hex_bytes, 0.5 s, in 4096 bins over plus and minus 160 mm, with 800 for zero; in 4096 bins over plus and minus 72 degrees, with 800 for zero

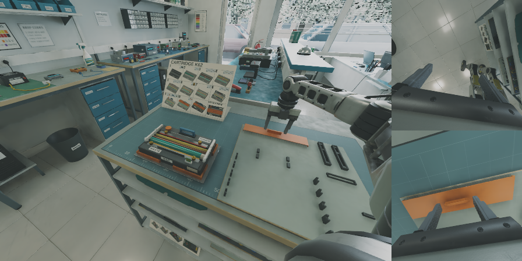R 375 383 524, 0 100 0, 91 0 -42, 74. L -478 208 14, 0 100 0, 91 0 42, 110. Base. Head -25 37. Camera 428, 0 60 80, 100 0 0

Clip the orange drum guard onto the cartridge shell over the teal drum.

7F980289B80A7F9800541800800800800800800000800800800800800
